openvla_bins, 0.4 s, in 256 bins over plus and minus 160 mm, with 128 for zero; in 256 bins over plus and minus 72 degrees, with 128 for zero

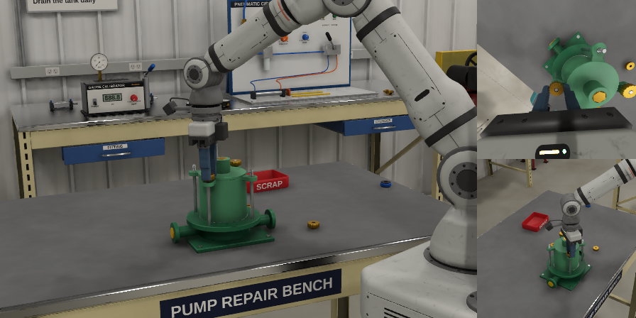R -66 31 1496, 4 97 23, 28 -23 93, 29. Camera 544, -2 -97 -23

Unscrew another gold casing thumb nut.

128 128 128 126 42 108 41
